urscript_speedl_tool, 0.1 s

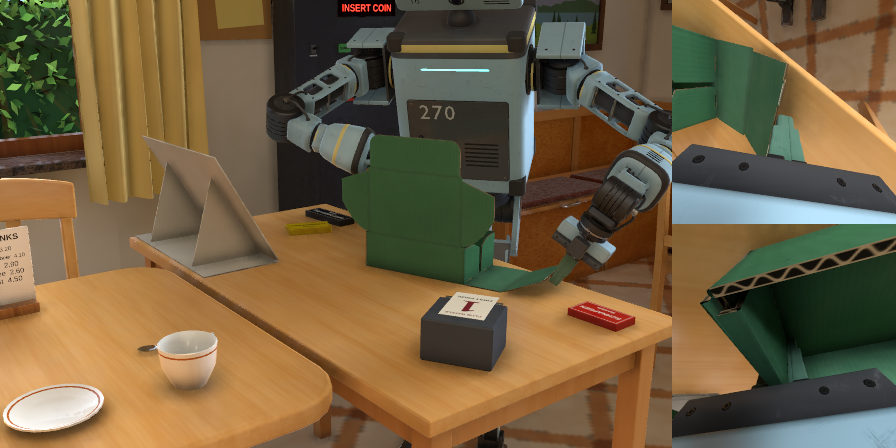R 97 518 1689, -20 94 -29, 82 0 -57, 10. L 451 515 1473, -42 87 27, 72 50 -49, 0. Base. Camera 541, 0 26 97, 100 1 0

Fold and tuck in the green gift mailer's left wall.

speedl(in_tool([0.000, 0.000, 0.000, 0.00, 0.00, 0.00]), a=5) # right
rq_move(234) # right
speedl(in_tool([0.000, -0.146, -0.070, 0.24, 0.03, 0.03]), a=5) # left
rq_move(255) # left
set_base([0.000, 0.000, 0.00])
